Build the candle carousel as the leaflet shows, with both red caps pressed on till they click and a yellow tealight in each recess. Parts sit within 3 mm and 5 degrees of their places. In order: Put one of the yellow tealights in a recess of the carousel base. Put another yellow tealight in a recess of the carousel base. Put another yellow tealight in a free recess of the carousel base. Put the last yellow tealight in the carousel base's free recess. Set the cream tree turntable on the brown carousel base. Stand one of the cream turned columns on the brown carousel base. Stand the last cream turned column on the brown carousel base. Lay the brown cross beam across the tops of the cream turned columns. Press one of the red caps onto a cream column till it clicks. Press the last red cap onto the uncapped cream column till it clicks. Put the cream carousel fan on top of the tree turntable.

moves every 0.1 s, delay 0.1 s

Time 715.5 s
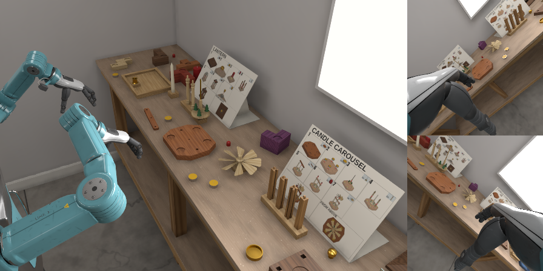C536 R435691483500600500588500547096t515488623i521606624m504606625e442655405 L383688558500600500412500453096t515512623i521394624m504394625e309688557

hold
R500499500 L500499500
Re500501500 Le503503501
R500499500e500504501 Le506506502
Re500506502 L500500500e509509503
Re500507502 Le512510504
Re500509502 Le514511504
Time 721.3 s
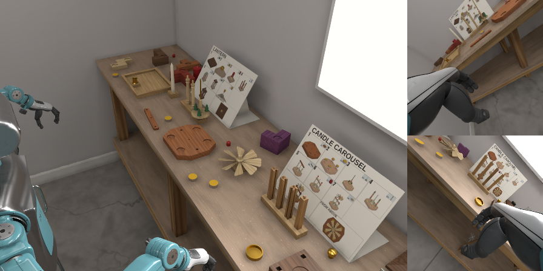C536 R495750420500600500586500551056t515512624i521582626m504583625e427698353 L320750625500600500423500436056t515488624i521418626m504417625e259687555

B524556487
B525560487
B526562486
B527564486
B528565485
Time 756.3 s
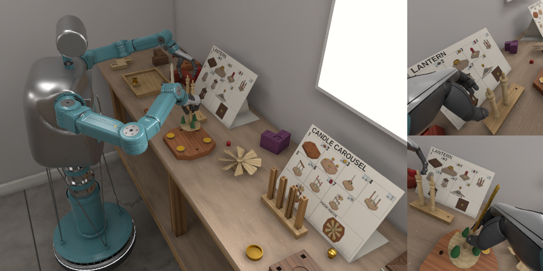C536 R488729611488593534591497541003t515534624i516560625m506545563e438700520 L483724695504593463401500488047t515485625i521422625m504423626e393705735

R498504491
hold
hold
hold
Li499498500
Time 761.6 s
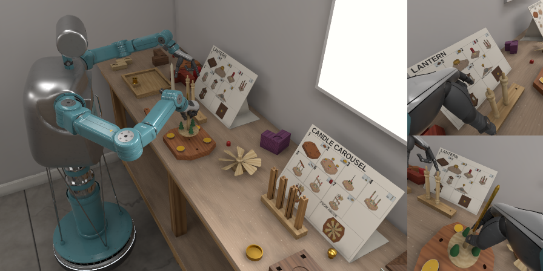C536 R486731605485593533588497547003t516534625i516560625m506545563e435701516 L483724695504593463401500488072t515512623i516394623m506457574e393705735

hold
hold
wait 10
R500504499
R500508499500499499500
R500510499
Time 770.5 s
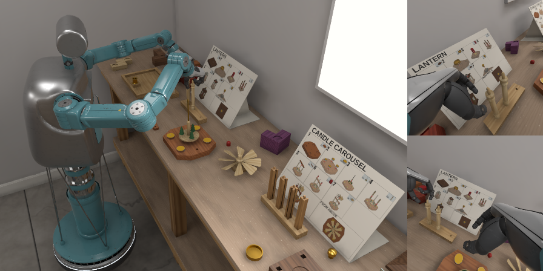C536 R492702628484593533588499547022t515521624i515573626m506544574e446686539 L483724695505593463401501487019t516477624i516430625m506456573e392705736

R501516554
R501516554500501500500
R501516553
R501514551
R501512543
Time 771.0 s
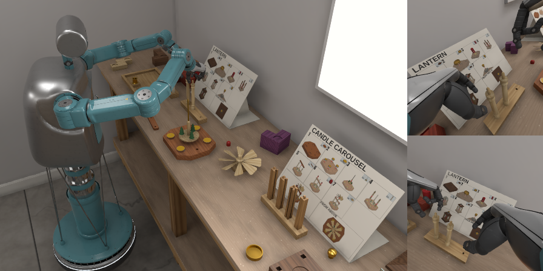C536 R493710656483593533589500546022t515521624i515573626m506544574e448687564 L483724695505593463401501487023t515480625i516427626m506456574e392705736

R501510532500500500500
R501505517
hold
R500500500
hold
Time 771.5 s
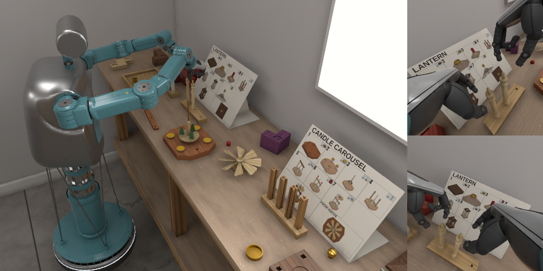C536 R494713668482593532588501547022t515521624i515573626m506544574e445687579 L483724695505593463401501487023t515480625i516427626m506456574e392705736

hold
hold
hold
L501510495
L502520491499500501500
L503524489
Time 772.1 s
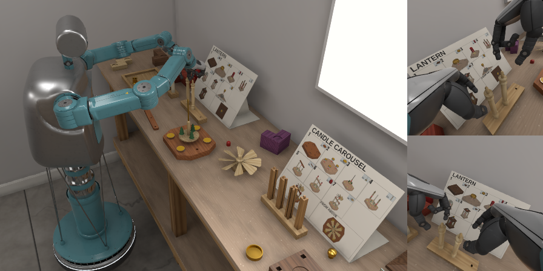C536 R494713668483593533589500546022t515521624i515573626m506544574e445687579 L483727694505593463401500487023t515480625i516427626m506456574e392706736

L503521491
L501519492
L501518493
L501518493
L501516494
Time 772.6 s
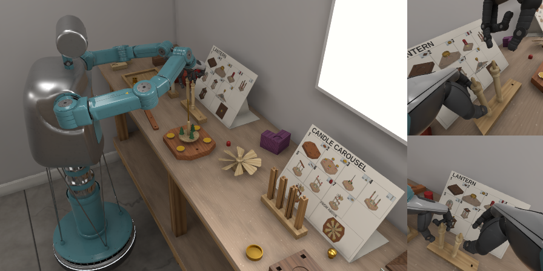C536 R494713668483593533589500546022t515521624i515573626m506544574e445687579 L484737689504593462401499487023t515480625i516427626m506456574e393711734

L500510496
hold
hold
Lt500496500i500504500
Lt500493500i500506500
hold
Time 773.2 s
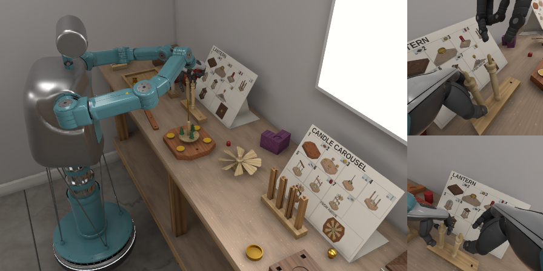C536 R494713668483593533589500546022t515521624i515573626m506544574e445687579 L484741688504593462401500487023t515480625i516427626m506456574e393713733

Lt500494500i500506500
Lt500495500i500506500
Lt500495500i500506500
Lt500495500i500507500
Lt499495500i500507500
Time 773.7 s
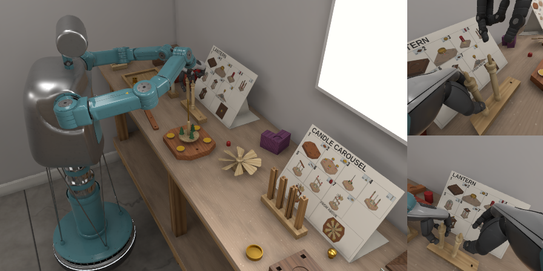C536 R494713668483593533589500546022t515521624i515573626m506544574e445687579 L484741688504593462401500487008t516470625i516436626m506456574e393713733

Lt500499499i500503499
Lt500494498i501506498m500500499
Lt501489496i502510496m500500497
Lt501485495i502513495
Lm500500497
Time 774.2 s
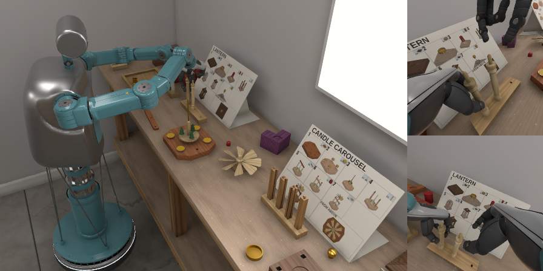C536 R494713668483593533589500546022t515521624i515573626m506544574e445687579 L484741688504593462401500487005t515468624i516440626m506456573e393713733

Lm500500497
Lt502487496m500500497
Li502513496m500500497
hold
R500502500 L500498500m500500497
R500511500 L500489500
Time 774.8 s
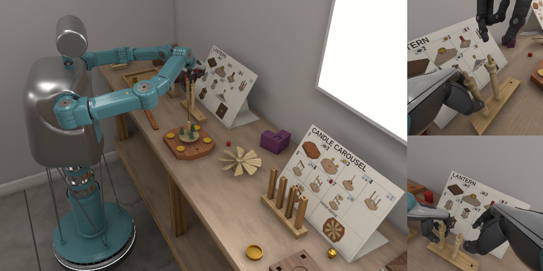C536 R494713668483593533589500546022t515521624i515573626m506544574e445687579 L484741688504593462401500487004t515467624i516440626m506456568e393713733

R501522500501501500500 L500479500e503488501
R501526500 L497474501m500500497e501485503
R501524499 L492474502
R500514500 L485482504
L481492506
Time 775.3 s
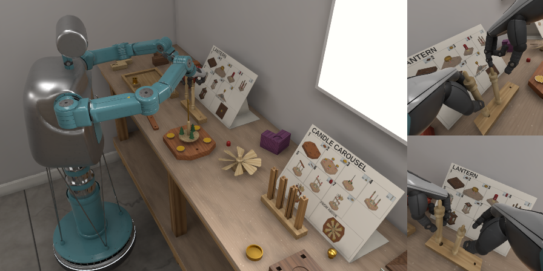C536 R494724667483593534589500546022t515521624i515573626m506544574e446692577 L482730688505593462401500487004t515467624i516440626m507456564e393708735

L487498504
R500500500 L495500502
hold
hold
L500500500
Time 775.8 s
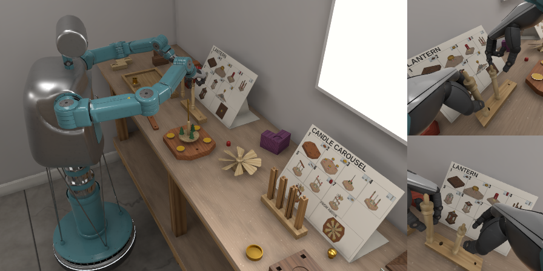C536 R494724668483593534589500546022t515521624i515573626m506544574e446693576 L477729690504593462401500487004t515467624i516440626m507456563e389708738

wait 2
R498510503
R496520506
R496523508
R497520507
R497519506
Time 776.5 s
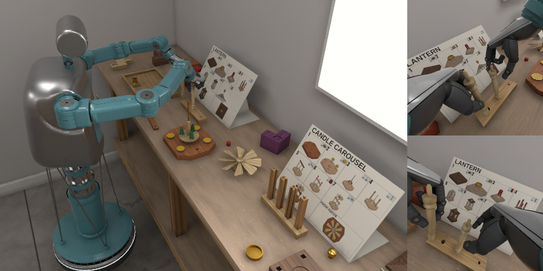C536 R493731670483593534589500546022t515521624i515573626m506544574e446696578 L477729690504593462401500487004t515467624i516440626m507456563e389708738

R496519506
R496517506
R497515506
R498509504
hold
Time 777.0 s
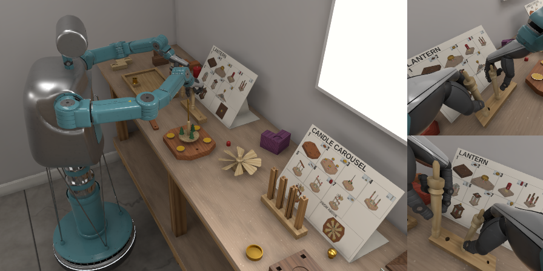C536 R491740673483593534589500546022t515521624i515573626m506544574e445701580 L477729690504593462401500487004t515467624i516440626m507456563e389708738

hold
Rt500503500i500497500
Rt500506500i500495500
Ri500495500
Rt500505500i500495500
Rt500504500i500495500
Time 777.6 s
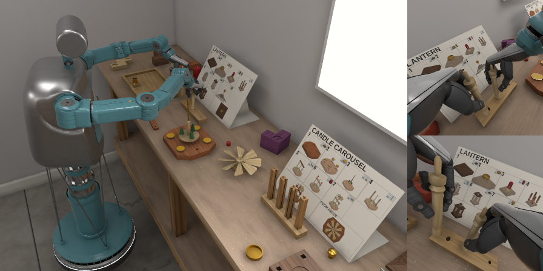C536 R491741673483593534589500546017t515525624i516569626m506544574e445701580 L477729690504593462401500487004t515467624i516440626m507456563e389708738

Rt500504500i500495500
Rt500504500i500494500
Rt500504500i500494500
Rt500505500i500494500
Rt500502499i500497499
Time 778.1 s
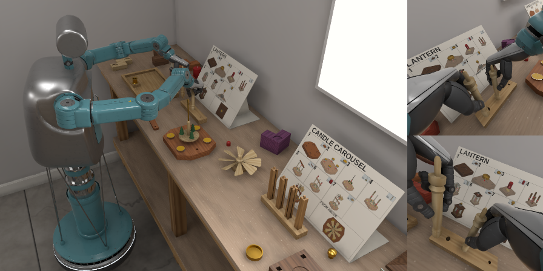C536 R491741673483593534589500546007t515531625i516562626m506544574e445701580 L477729690504593462401500487004t515467624i516440626m507456563e389708738

Rt500506498i501493498m500500499
Rt501510497i502490496m500500497
Rt501512496i502489496
Rt501513496i502488496m500500497
Rt501514496m500500497
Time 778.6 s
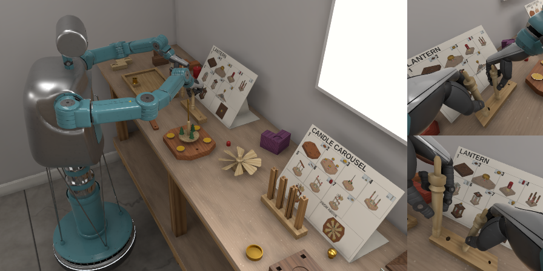C536 R491741673483593534589500546004t515532624i516559625m506544572e445701580 L477729690504593462401500487004t515467624i516440626m507456563e389708738

Ri502487496m500500497
Rm500500497
R500498500m500500497
R500489500m500500497
R501478499m500500497 L500500498
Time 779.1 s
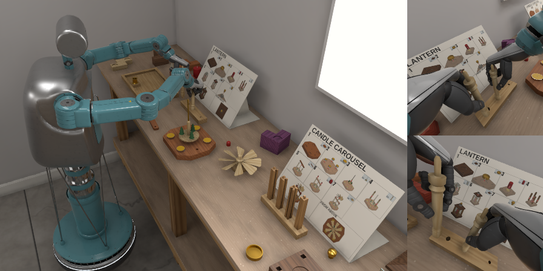C536 R491741673483593534589500546004t515533624i516559626m507544567e445701580 L477729690504593462401500487004t515467624i516440626m507456563e389708738

R502472495 L500501488
R504473489m500500497 L500502475
R510480477 L500502462
R515488466 L500503454
R519491457499500500500 L500503450501500499500
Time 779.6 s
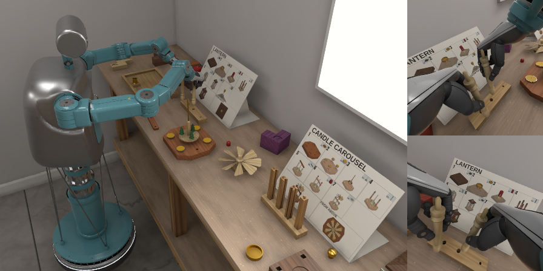C536 R493729668483593534589500546004t515533624i516559626m507544563e446695576 L477730680504592462401500487004t515467624i516440626m507456563e393708735

R520492454 L500503449
R520492453 L500503450e523500478
R520493452 L500503450
R520493452 L500503450
R519494452 L499503450
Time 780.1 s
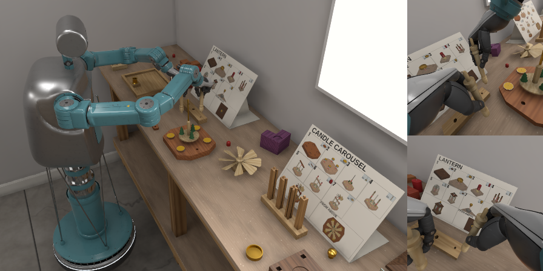C536 R503724644483593533589500546004t515533624i516559626m507544563e449695558 L477732654505593463401501487004t515467624i516440626m507456563e405710723

R516496451 L500503450
R512498450 L500503452500500499500
R505502449499500501500 L500502461e515498473
R498505449 L499502472
R490510451 L499501485
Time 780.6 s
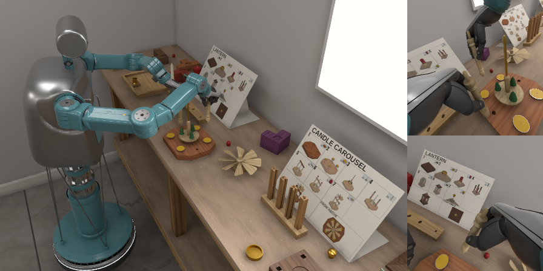C536 R509723617483593533589500546004t515533624i516559626m507544563e447696540 L476733629506593463401501487004t515467624i516440626m507456563e415710706

R485513453
R480516455
R477517459499499500500t503513496m500501500
R479515467
R485511477
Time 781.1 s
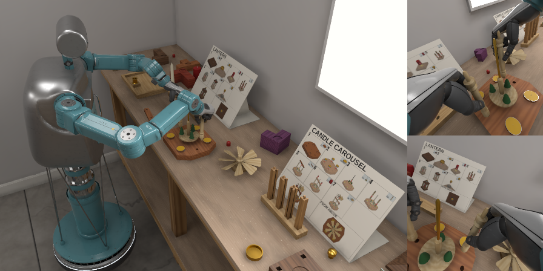C536 R500730593483593532589501546004t515533624i516559626m507544563e436701517 L476734625506593463401501487004t515467624i516440626m507456563e417710703

R492506488
hold
R500500500
hold
hold
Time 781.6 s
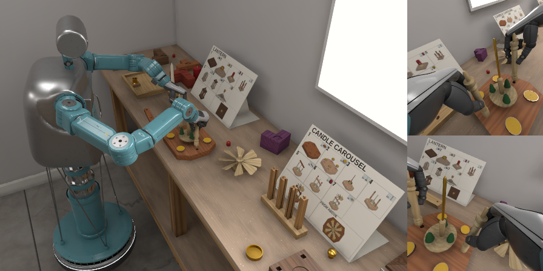C536 R496733587483593531589501546004t516533624i516559626m507545563e432702510 L476734625506593463401501487004t515467624i516440626m507456563e417710703

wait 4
R500500499501500499500 L501500499500500499500
R500501499502500497500 L502501499
R500504499 L502505499500500499500
R500507500 L501507500
R500509500 L500509500
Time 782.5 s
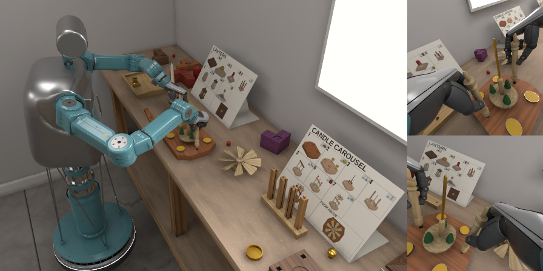C536 R496734586485593533589498546004t516533624i516559626m507545563e431703509 L476734625507593463401502487004t515467624i516440626m507456563e416711703

R500510500 L500509500
R499512500 L500511500
R500512500 L500511500
R500508500 L500507500
hold
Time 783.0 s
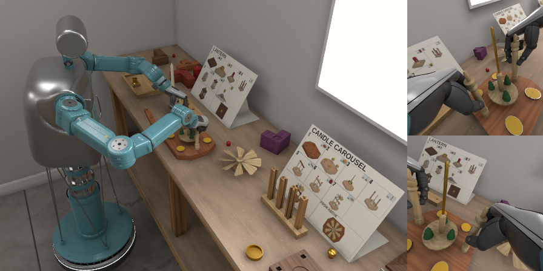C536 R496739587485593533589498546004t516533624i516559626m507545563e430705509 L476739625507593463401503487004t515467624i516440626m507456563e416714703

hold
Rt500510497i501490496 Lt502491498i502511497m500499499
Rt500503499i500497499 L500501501t501497499i501504499m500499500
Rt500499500i500501500 Lt500501500i500499500m500501500
Rt500499500i500501500 L500500500m500501501
Rt500498500i500502500 Lt499501500i499498500
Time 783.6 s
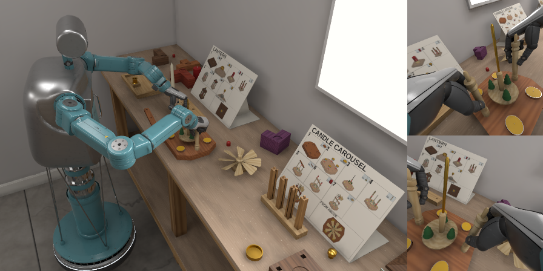C536 R496740586485593533589498546006t516532624i516561626m507545563e430705509 L476740625507593463401503487006t516469624i516439626m507456563e415714703

Rt500498500i500502500 Lt500502500i500498500
Rt500494500i500507500m500500502 Lt500506500i500493500m500500501
Rt500489500i500511500m500501504 Lt500511500i500489499m500500505
Rt500491500m500500505 Lt500509500m500500504
Rm500498508 Lm500500506
Rm500498507 Li500498500m500500506
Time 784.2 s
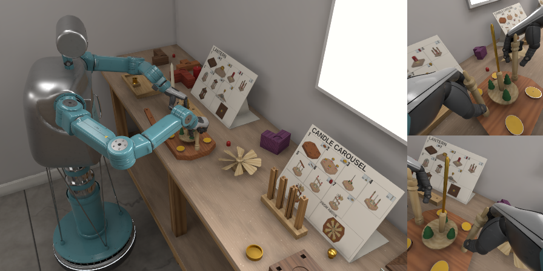C536 R496740586485593533589498546019t516523624i516570626m507546565e430705509 L476740625507593463401503487018t515476624i515430625m507456566e416714703

hold
Rm499500503 Lm500500503
hold
Rm500500501
hold
Ri499500500 Lm500500501
R501498499 L500498501
R502488496 L499489505
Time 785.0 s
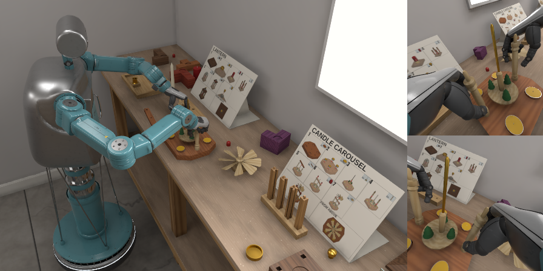C536 R496740586485593533589498546023t515520624i516573626m506543574e430705509 L476740625507593463401503487023t515480624i515427625m507456574e416714703

R504477492 L498477509
R505469489 L497468512
R505465489 L496467515e499479511
R503462493499500500500 L492473521501499501500
R500460500498499499500e505480505 L488482529501498501500
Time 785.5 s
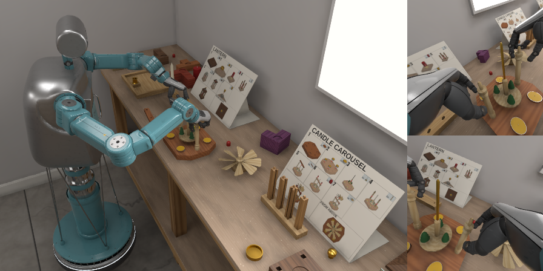C536 R498728582485593533589498546023t515520624i515573626m507543574e430701509 L475728630508593463401503487023t515480624i515427625m507456574e415708707

R496456508497499498500 L482493538502496501500
R492452514497499498500 L477501545502494502500
R485452518496498498500 L475505547503494502500
R478457520495498498500 L475505548503494502500
R466472522495498497500 L475505548503494503500e467498534
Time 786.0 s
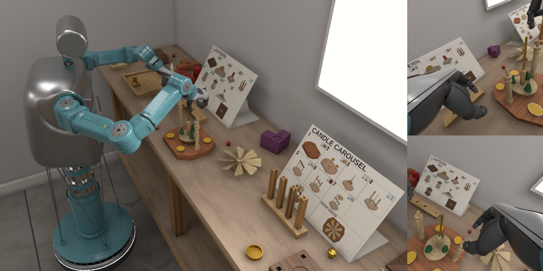C536 R495704587487595528588498548023t516520624i515573626m507543574e434690514 L466725650509594467402502479023t515480624i515427625m507456574e406706723

R456487522495498497500 L475506548503494503500e464497532
R452501520495498497500 L475506547503494502500e461498530
R452510520496498498500 L475505547503494502500e458497528
R454518521496498499500 L475505548502494503500
R458524522496498499500 L476506548502495503500
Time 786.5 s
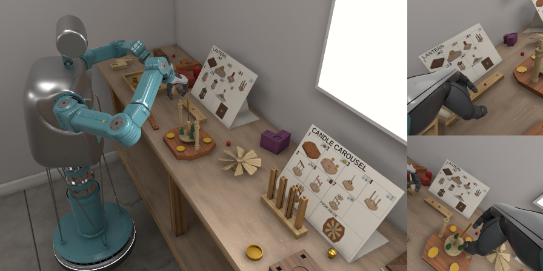C536 R473699598492598519586498551023t516520624i515573626m507543574e434684514 L453728676509596472405500468023t515480624i515427625m507456574e386706740

R464532523496497498500 L478506549502495502500
R472539523495497498500 L480505550503495502500
R481544522495498498500 L482505550503494502500
R488547521496498498500 L483505551503494502500
R492549521496498498500 L485506552503493502500
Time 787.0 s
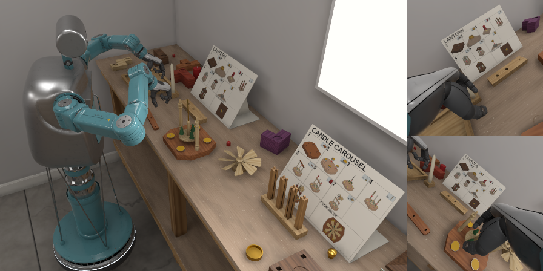C536 R456717610495599510584499555023t516520624i515573626m507543574e438688520 L442731703508597477409498459023t515480624i515427625m507456574e361702750

R493549521496498497500 L486506552503492502500
R494549521496498497500 L488506552503492502500
R495548520497498498500e508520524 L489506552503493502500
R496540516497499498500 L489506553503494502500
R497529512498499498500 L489506553503494502500
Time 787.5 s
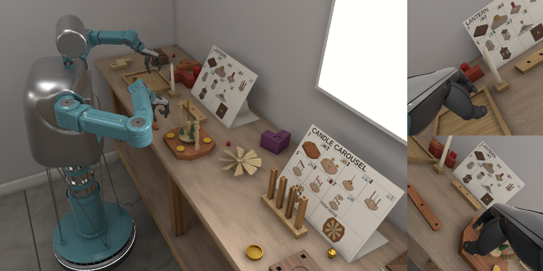C536 R453743621499600503582500558023t516520624i515573626m507543574e444699532 L436734731507598483415497447023t515480624i515427625m507456574e342696751

R498516506499499499500 L489506553503494502500
L489506552503494502500
R500500500 L489505552503494502500
L489506552503493502500
L488506553503493501500
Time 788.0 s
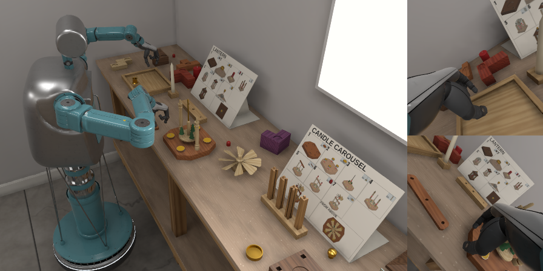C536 R452751624500600500581500558023t516520624i515573626m507543574e445703536 L430737760505599489421497438023t515480624i515427625m507456574e335693750

L489506553503494501500
L489506552504494502500
L490506552504494502500
L489506552503494502500
L489506552503493502500
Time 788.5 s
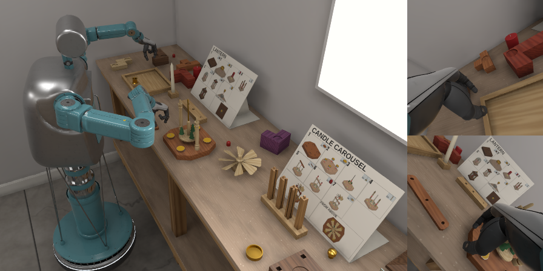C536 R452751624500600500581500558023t516520624i515573626m507543574e445703536 L425740788503600494429498430023t515480624i515427625m507456574e337694750

L489506552503493501500
L491505551504494501500
L492504543503495501500
L495503531502496501500e521504500
L497502516502498501500
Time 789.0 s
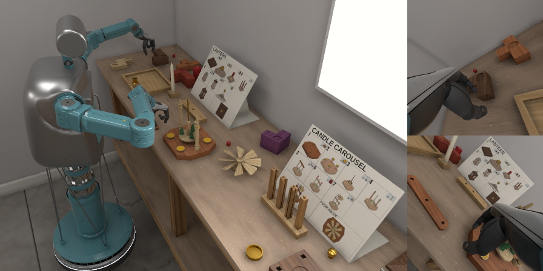C536 R452751624500600500581500558023t516520624i515573626m507543574e445703536 L420743815501600499437499422023t515480624i515427625m507456574e348700751

hold
hold
hold
hold
B499506496
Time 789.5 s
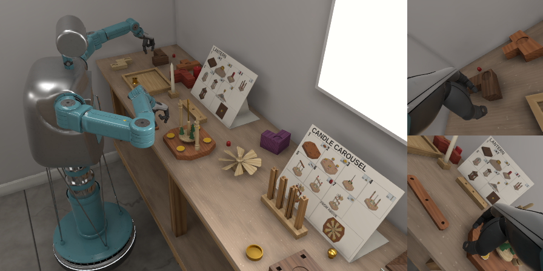C536 R452751624500600500581500558023t516520624i515573626m507543574e445703536 L419744819500600500438500421023t515480624i515427625m507456574e351700751

B497518490
L500501502 B496531482
B495542476
B494551471
B493557467
